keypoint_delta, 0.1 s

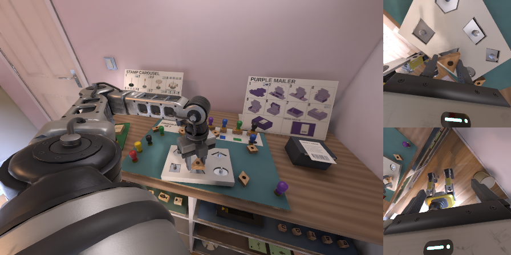R 303 45 -42, 0 100 0, 64 0 -76, 110. L 15 361 295, 0 100 0, 91 0 42, 44. Base. Head 50 35. Camera 439, 0 57 82, 100 0 0

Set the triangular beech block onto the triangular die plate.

L501510500491499496509499504 B500500500
